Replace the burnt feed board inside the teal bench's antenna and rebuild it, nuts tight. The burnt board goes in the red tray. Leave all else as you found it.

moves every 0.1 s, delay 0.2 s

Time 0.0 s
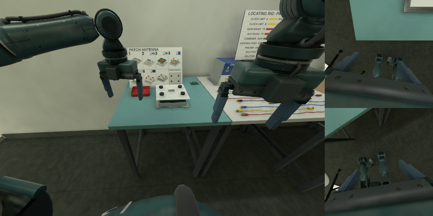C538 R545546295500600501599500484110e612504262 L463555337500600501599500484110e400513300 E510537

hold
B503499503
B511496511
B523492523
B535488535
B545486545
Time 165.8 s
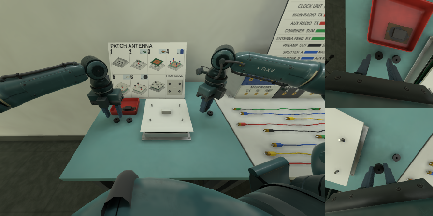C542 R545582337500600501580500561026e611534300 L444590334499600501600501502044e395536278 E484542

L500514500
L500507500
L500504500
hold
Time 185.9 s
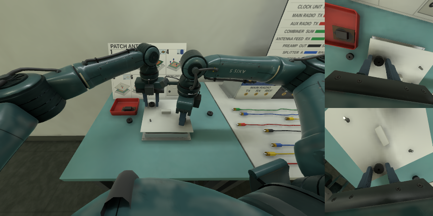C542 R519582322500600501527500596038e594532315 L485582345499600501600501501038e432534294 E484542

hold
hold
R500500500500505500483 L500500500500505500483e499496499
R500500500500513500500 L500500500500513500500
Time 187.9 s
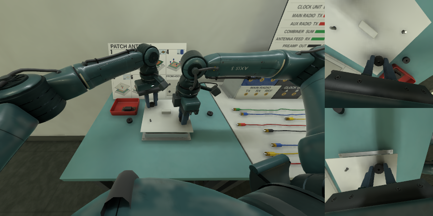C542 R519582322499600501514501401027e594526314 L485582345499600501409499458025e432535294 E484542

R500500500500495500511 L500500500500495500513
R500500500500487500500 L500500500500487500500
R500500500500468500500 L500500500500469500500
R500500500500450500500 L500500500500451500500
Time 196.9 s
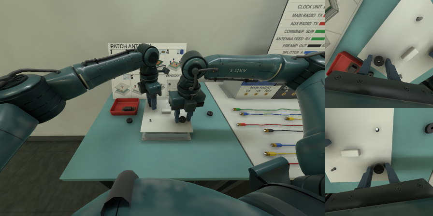C542 R519582322500600500595500530038e594530314 L485582345499600501556501417038e431534294 E484542

R500500500500442500500 L500500500500443500500
R500500500500463500500 L500500500500463499500
R500500500500486500500 L500501500500485499500
hold
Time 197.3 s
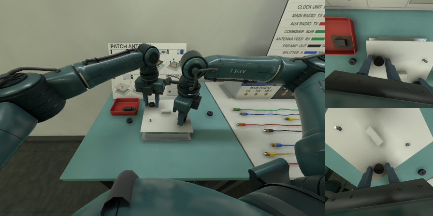C542 R519582322500600500539500592038e594532315 L485582345498600501599502489038e432534294 E484542

hold
R500500500500505500483 L500500499500506500482
R500500500500513500500 L500500500500513500500
R500500500500532500500 L500500500500531500500
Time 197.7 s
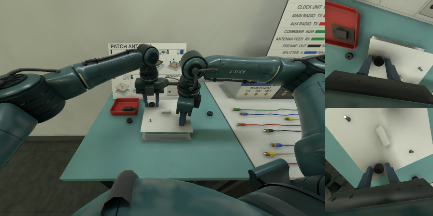C542 R519582322500600500527500596038e594532315 L485582345499600501600501502038e431534294 E484542

R500500500500550500500e499495500 L500500500500550500500e502498500
R500500500500559499500 L500500500500560501500
R500500500500561500494 L500500500500561501500
R500500500500561500500e500495499 L500500500500561500500
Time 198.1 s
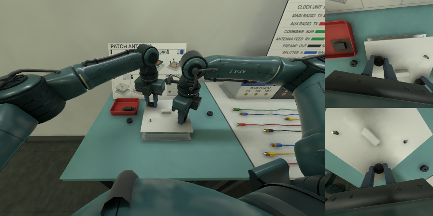C542 R519582322500600501565500576026e594531314 L485582345499600501592501461025e431534294 E484542

R500500500500561500500 L500500500500561500500
R500500500500561500500 L500500500500561500500e499498499
R500500500500561500500 L500500500500561500500
R500500500500561500500 L500500500500561500500
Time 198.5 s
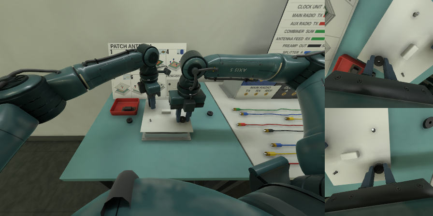C542 R519582322500600500600500499026e594529314 L485582345499600500528501404025e431535294 E484542

R500500500500561499500e501493499 L500500500500561500500
R500500500500561499500 L500500500500561500500
R500500500500557500500 L500500500500557500500e500499500
R500500500500537500500 L500500500500537500500
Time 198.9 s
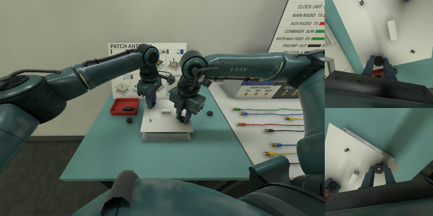C542 R519582322500600500563501423026e594528314 L485582345499600500444500417025e432535294 E484542

R500500500500515500500 L500500500500515500500
hold
hold
R500500500500495500512 L500500500500495500513
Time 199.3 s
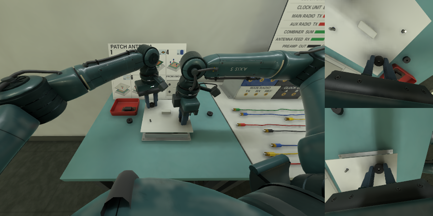C542 R519582322500600500513500401026e594527314 L485583345499600500409499458025e432535294 E484542

R500500500500487500500 L500500500500487500500
R500500500500468500500 L500500500500468500500
R500500500500450500500 L500500500500450500500e500499500
R500500500500441500500 L500500500500441500500
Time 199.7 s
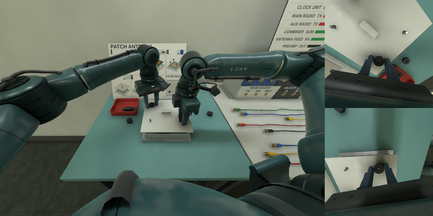C542 R519582322500600500521500402035e594527314 L485583345499600500413499451038e432536294 E484542

R500500500500439500500 L500499500500439500500
R500500500500439500500e500502500 L500500500500439500500e500498500
R500501500500439500500 L500500500500439500500
R500500500500439500500 L500500500500439500500
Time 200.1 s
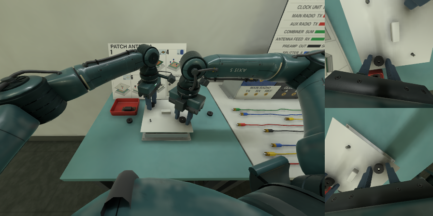C542 R519582322500600501584500446038e594529314 L485582345499600501472500404038e432536294 E484542

R500500500499439500500 L500500500500439500500e500499500
R500500500499439500500 L500500500500439500500
R500500500500439500500e500501500 L500500500500439500500e500497500
R500500500500439500500 L500501500500439500500
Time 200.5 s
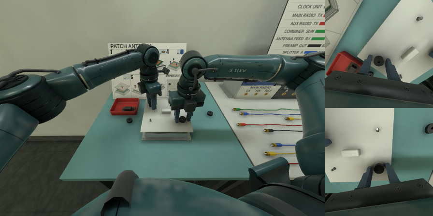C542 R519582322500600500595500530038e594530314 L485582345499600501557501418038e431535294 E484542

R500500500500443500500 L500500500500443500500
R500500500500463500500 L500500500500463499500
L500500500
R500500500500498500500 L500500500500498500500
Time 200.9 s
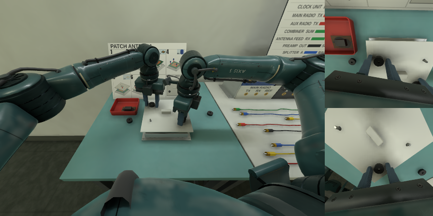C542 R519582322500600500539500592038e593532315 L485582345499600501599502489038e432534294 E484542

hold
R500500500500501500482 L500500500500501500482
R500500500500505500500 L500500500500505500500
R500500500500513500500 L500500500500513500500
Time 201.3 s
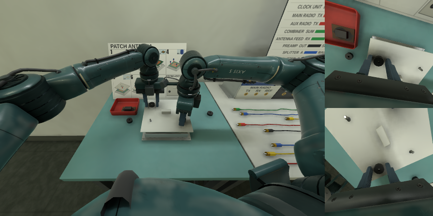C542 R519582322500600500527500596038e593532315 L485582345499600501600501502038e432535294 E484542

R500500500500531500500e500496499 L500500500500531500500e499498500
R500500500500549500500 L500500500500549500500
R500500500500559500500 L500500500500559500500
R500500499500561500500e500496499 L500500500500561500500e501500501
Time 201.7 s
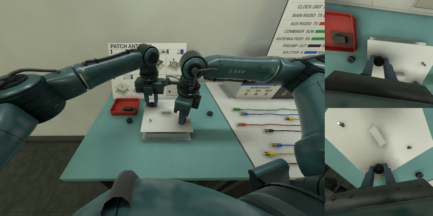C542 R519582322500600500547500588026e593531315 L485582345499600501598501480027e431534294 E484542

R500500499500561500500 L500500500500561500500
R500500499500561500500 L500500500500561500500
R500500499500561499500e500495499 L500500500500561500500e500500501
R500500499500561499500 L500500500500561500500
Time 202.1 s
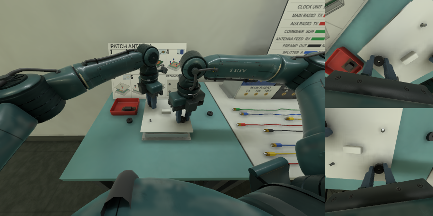C542 R519582322500600500598500521026e594530314 L485582345499600501549501413027e431535294 E484542

R500500499500561500500 L500500500500561500500
R500500499500561500500e500495499 L500500500500561500500e500500500
R500500500500561500500 L500500500500562500500
R500500500500557500500 L500500500500558500500
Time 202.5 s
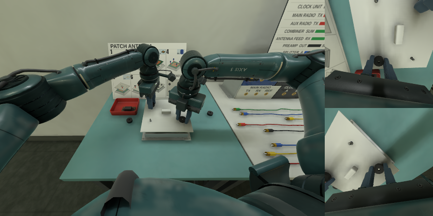C542 R519582322500600501579500438026e594528314 L485582345499600500464500407027e432535294 E484542

R500500500500537500500 L500500501500537500500
R500500500500515500500
L500500501501502500500
hold
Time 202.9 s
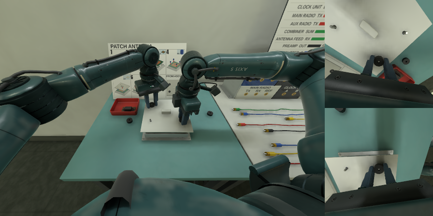C542 R519582322500600500516501401026e594527314 L485582345499600500410499457027e432536294 E484542

hold
R500500500500495500512 L500500500500495500511
R500500500500487500500 L500500500500487500500
R500500500500468500500e499499500 L500500500500468500500e499497500
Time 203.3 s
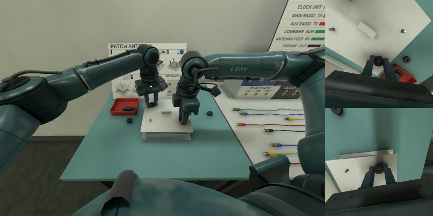C542 R519582322500600500513501401026e594527314 L485582345499600501409499459027e432536294 E484542

R500500500500450500500 L500500500500450500500
R500500500500441500500 L500500500500441500500
R500501500500439500500 L500500500500439500500e500498500
R500500500500439500500 L500500500500439500500
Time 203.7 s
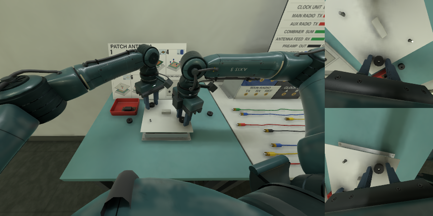C542 R519582322500600501553501415038e594528314 L485582345499600500434500425038e432535294 E484542

R500500500500439500500e501501500 L500500500500439500500
R500500500500439500500 L500501500500439500500
R500500500500439500500 L500500500500439500500e500498500
R500500500500439500500 L500500500500439500500
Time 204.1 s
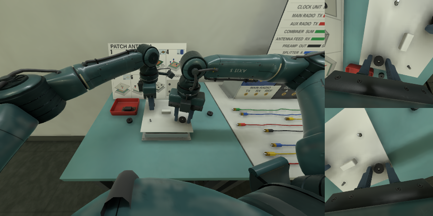C542 R519582322500600501599500487038e594530314 L485582345499600501516501401038e431535294 E484542

R500500500500439500500 L500500500500439500500
R500500500500439500500e498502501 L500500500500439500500e500499499
R500500500500443500500 L500500500500443500500
R500500500500463500500 L500500500500463500500
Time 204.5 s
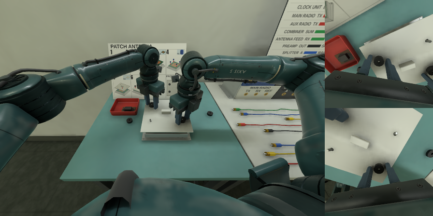C542 R519582322500600501573500568038e594532315 L485582345499600501586501450038e431535294 E484542

L500500500
hold
L500500500500500500500
hold
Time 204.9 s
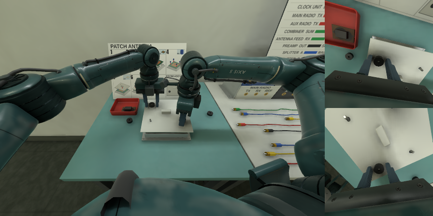C542 R519582322500600501527500596038e594532315 L485582345499600501600501502038e432534294 E484542

hold
R500500500500504500480 L500500500500505500481
R500500500500512500500 L500500499500513500500
R500500500500531500500 L500500499500531500500
R500500500500548500500e500495500 L500500500500548500500e500498499
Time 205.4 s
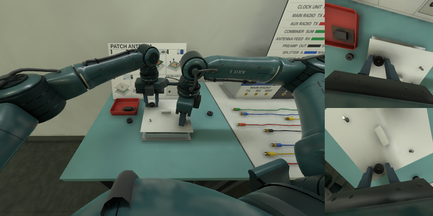C542 R519582322500600501531500595033e594532315 L485582345499600501600501497030e432534294 E484542

R500500500500557500500 L500500500499557500500
R500500500500559500500 L500500500499559500492
R500500500500559499500 L500500500500559500500
R500500500500559500500e500495499 L500500500500559500500e500499500
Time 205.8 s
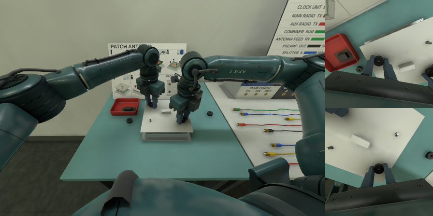C542 R519582322500600501584500554027e594531314 L485582345499600501576501435026e431534294 E484542

R500500500500559500500 L500500500500559500500
R500500500500558500500 L500500500500557500500
R500500500500551500500 L500500500500550500500
R500500500500541500500e499495500 L500500500500540500500e501499499
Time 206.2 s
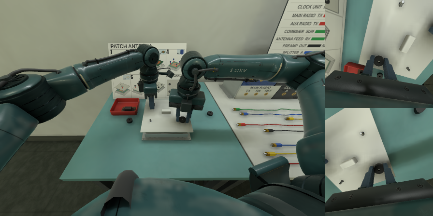C542 R519582322500600501596501473027e594529314 L485582345499600501501501400026e432535294 E484542

R500500500500530500500 L500500500500528500500
R500500500500520500500 L500500500500519500500
R500500500500510500500 L500500500500510500500
R500500500500504500500
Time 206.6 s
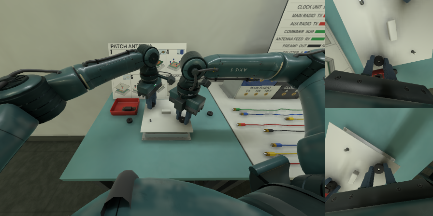C542 R519582322500600501570501428027e594528314 L485582345499600501451500413026e431535294 E484542

hold
hold
R500500500500519500500 L500500500500513500500
R500500500500536500500 L500500500500527500500
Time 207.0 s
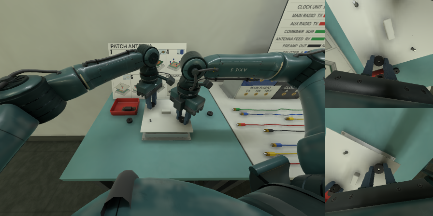C542 R519582322500600501565501424026e594528314 L485582345499600501446500416026e431535294 E484542

R500500500500536499500 L500500500500533500500
R500500500500526500500 L500500500500531500500
R501500500500515500504 L500500500500525500500e500498500
L500500500500518500500
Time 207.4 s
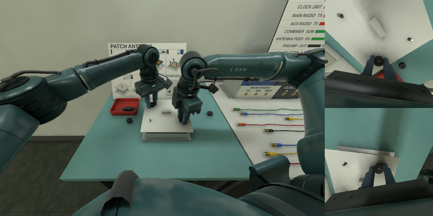C542 R519582322500600501531501405025e593528314 L485582345499600501420500440026e431536294 E484542

L500500500500510500500
hold
hold
hold
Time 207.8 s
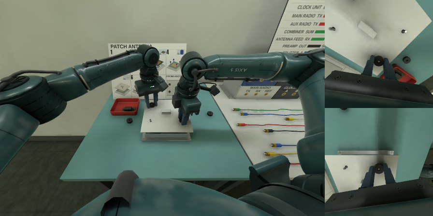C542 R519583322500600501523501403025e594528314 L485583345499600501409499458026e431535294 E484542

hold
R501500500500501500519 L500500500500496500512
L500500500500488500500
R501499500 L500500500500471500500
R500497500 L500500500500456500500e499498499
R500489500e500492498 L500500500500448500500
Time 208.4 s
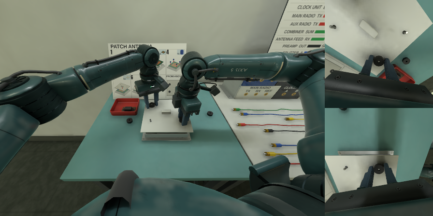C542 R519583322500600501523501403034e594528314 L485583345499600501413499451036e431536294 E484542

R502482502 L500500500500447500500
R514482509500497500500 L500500500500447500500
R528488518500495500500 L500500500500450500500
R539494524500494500500 L501500500500468500500
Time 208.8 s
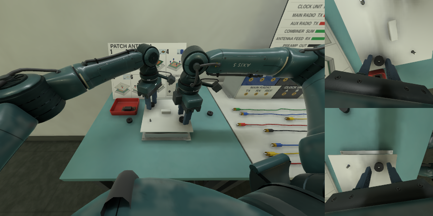C542 R519578322500600501522501403044e594525313 L485582345499600501464501407038e431535294 E484542

R543498527500494500500 L500500500500488500500
R545500528500494499500 L500500500
R545501528500494499500
R544501528500494500500 L500500500500500500500
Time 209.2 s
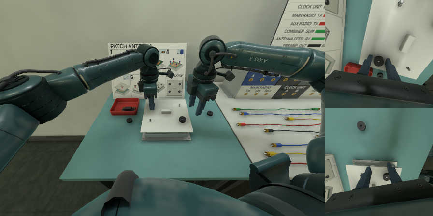C542 R534575331499600501530501405044e604528306 L485582345499600501510501401038e431535294 E484542

R542504526500494500500e513503485
R532513520500495499500e510504489
R520522512501496499500
R511523505
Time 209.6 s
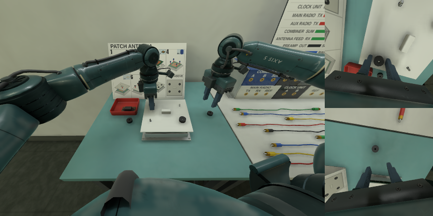C542 R552575343499600500538500408044e612531298 L485582345499600501511501401038e431535294 E484542

R507518502500499500500
R503510501
R502505501
hold
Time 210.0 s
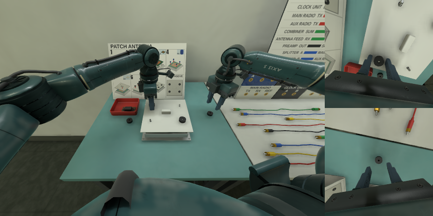C542 R558584346500600500542500409044e614534296 L485583345499600501510501401038e431535294 E484542

hold
hold
R500509499 L500500500500506500481
R500518499 L500500500500514500500
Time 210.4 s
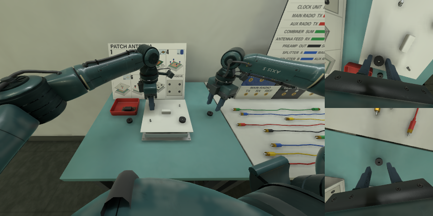C542 R559585346500600500542500409044e615535296 L485583345499600501510501401038e431535294 E484542

R500524500 L500500500500526500500e500497500
R500524500 L500500500500535500500
R500520500 L500500500500532500500
R500513500 L500500500500523500500
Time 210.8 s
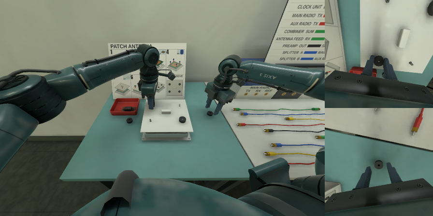C542 R559592346500600500542500409044e615536296 L485582345499600501484501401026e431535294 E484542

R500506500 L500500500500512500500
R500503500 L500500500500504500493
L500500500500501500504
hold
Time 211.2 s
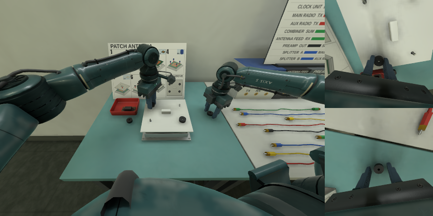C542 R559597346500600500542500409044e615538296 L485582345499600501458500409025e431535294 E484542

hold
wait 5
R500500500500500500476 L500500500500514500500
L500500500500527500500
L500500500500529500500
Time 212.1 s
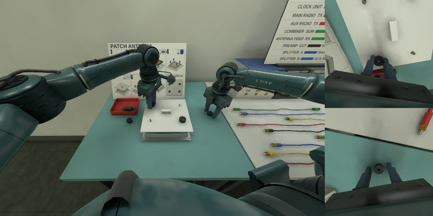C542 R559597346500600500542500409044e615538296 L485582345499600501456500410025e431535294 E484542

L500500500500525500500
L500500500500521500500e500497500
R500499500 L500500500500517500500
R500491500 L500500500500511500500
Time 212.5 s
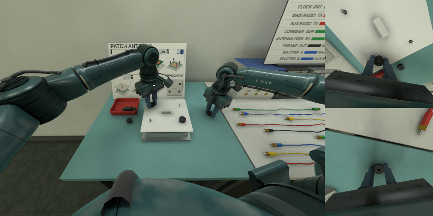C542 R559597346500600500542500409027e615538296 L485582345499600501427500432025e431536294 E484542

R500482500
R500472500
R500468500
R500473501
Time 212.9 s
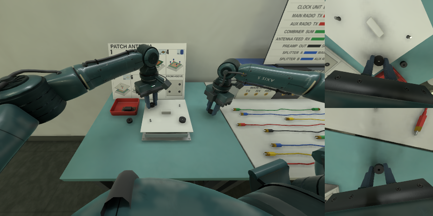C542 R559593346500600500542500409027e615537296 L485582345499600501420500441026e431535294 E484542

R500481500
R500490500
hold
R500500500
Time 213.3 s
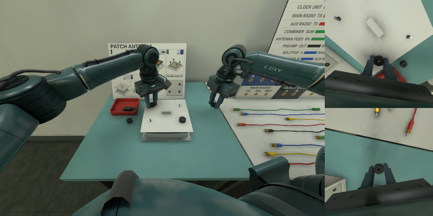C542 R559583346500600500542500409027e615535296 L485582345499600501419500441026e431535294 E484542

hold
L500500500500501500518
hold
hold
hold
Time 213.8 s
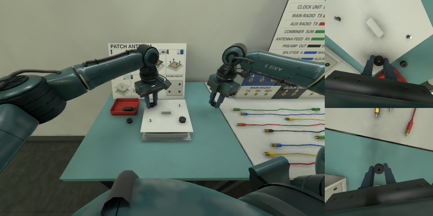C542 R559582346500600500542500409027e614535296 L485582345499600501419500441031e431535294 E484542

hold
L500499500
L500498500
L500490500500498500500
L497482499500493500500
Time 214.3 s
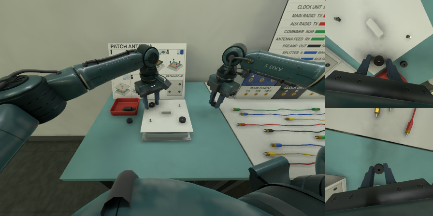C542 R559582346500600500542500409027e614535296 L485582345499600501419500442044e431535294 E484542

L486482494500478500500
L471487488500464500500
L462493485500456500500e459495489
Re500497499 L458497483500453500500e456497486
